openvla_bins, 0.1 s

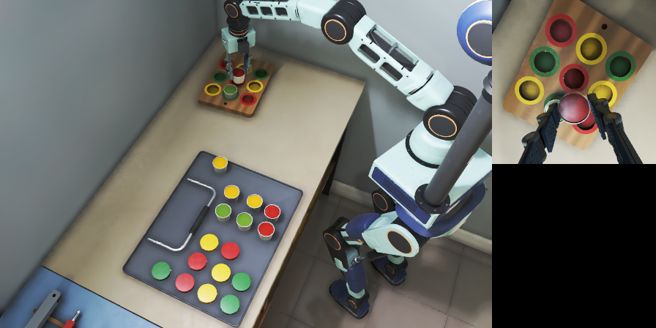R -26 -324 1663, -1 54 84, 91 -34 23, 46. Base. Camera 2072, 0 -57 -82

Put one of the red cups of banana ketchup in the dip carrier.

127 123 132 128 128 128 83 128 128 128
